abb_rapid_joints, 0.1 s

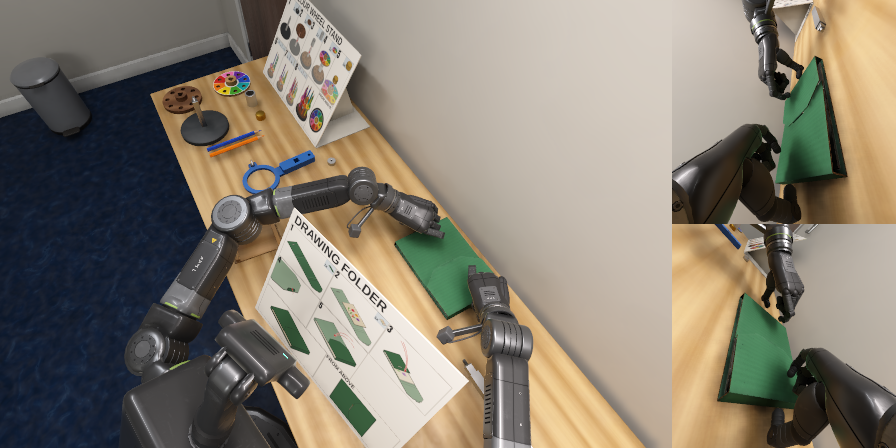R joints 143 36 -107 76 113 -39 -20, 767 -123 20, 34 8 -94, 57 78 27, 31, tips 16 15 108, 15 79 109, 6 44 74, -10 40 66, -21 39 59. L joints 131 26 -89 60 119 -45 -60, 808 71 29, 53 -14 -84, -17 95 -27, 31, tips 16 -15 108, 16 -79 109, 6 -44 75, -10 -40 66, -21 -39 60. Torso joints 21. Base. Camera 296 -208 885, 34 43 -84, 76 -64 -2
T_ROB_R: MoveAbsJ [143.1,35.8,-106.8,76.3,112.9,-38.6,-20.3], vmax, fine, tool0;
T_ROB_R: g_MoveTo 31.0;
T_ROB_R: Set_thumb [16.2,15.4,108.1];
T_ROB_R: Set_index [15.5,79.2,109.5];
T_ROB_R: Set_middle [6.2,43.6,74.2];
T_ROB_R: Set_ring [-9.8,39.9,65.7];
T_ROB_R: Set_little [-21.4,39.0,59.3];
T_ROB_L: MoveAbsJ [131.1,26.5,-89.3,59.8,119.4,-45.0,-60.0], vmax, fine, tool0;
T_ROB_L: g_MoveTo 30.9;
T_ROB_L: Set_thumb [16.3,-15.4,108.0];
T_ROB_L: Set_index [15.8,-78.8,109.0];
T_ROB_L: Set_middle [6.0,-43.6,74.6];
T_ROB_L: Set_ring [-9.7,-40.4,66.4];
T_ROB_L: Set_little [-20.7,-38.7,59.6];
Set_torso [20.7];
Set_base [0.0,0.0,0.0];

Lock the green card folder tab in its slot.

T_ROB_R: MoveAbsJ [145.8,36.1,-105.9,74.1,116.0,-42.5,-22.8], vmax, fine, tool0;
T_ROB_R: g_MoveTo 43.1;
T_ROB_R: Set_thumb [15.3,6.5,119.7];
T_ROB_R: Set_index [14.8,87.0,121.8];
T_ROB_R: Set_middle [6.2,43.7,74.0];
T_ROB_R: Set_ring [-9.8,40.0,65.8];
T_ROB_R: Set_little [-21.3,39.1,59.5];
T_ROB_L: MoveAbsJ [134.4,25.8,-88.1,56.8,120.6,-49.2,-60.2], vmax, fine, tool0;
T_ROB_L: g_MoveTo 43.6;
T_ROB_L: Set_thumb [15.3,-5.4,121.0];
T_ROB_L: Set_index [15.0,-85.6,121.3];
T_ROB_L: Set_middle [6.0,-43.7,74.9];
T_ROB_L: Set_ring [-9.8,-40.6,66.3];
T_ROB_L: Set_little [-20.4,-38.7,59.7];
